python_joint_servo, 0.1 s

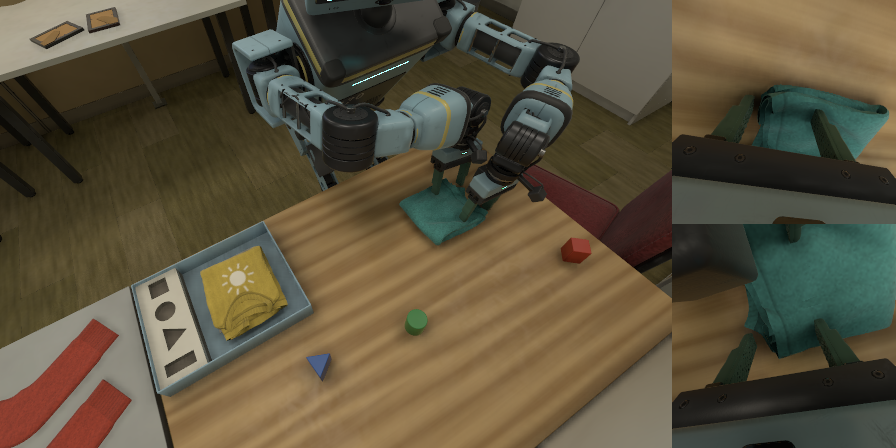R joints 137 3 -102 100 90 -86 100, 455 33 779, 17 -15 -97, -7 -99 13, 71. L joints 120 20 -84 87 90 -87 -114, 553 36 774, -4 -15 -99, -1 -99 15, 70. Torso joints 254. Base. Camera 813 -474 1456, -51 25 -83, 52 85 -6
right.servo_j([2.394, 0.047, -1.784, 1.753, 1.565, -1.503, 1.749])
right.gripper.move(0.071)
left.servo_j([2.102, 0.347, -1.460, 1.520, 1.563, -1.519, -1.993])
left.gripper.move(0.070)
torso.move(0.254)
base.move(0.000, 0.000, 0.000)

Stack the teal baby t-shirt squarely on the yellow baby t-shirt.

right.servo_j([2.386, 0.045, -1.791, 1.752, 1.557, -1.498, 1.752])
left.servo_j([2.095, 0.348, -1.462, 1.521, 1.557, -1.513, -1.993])
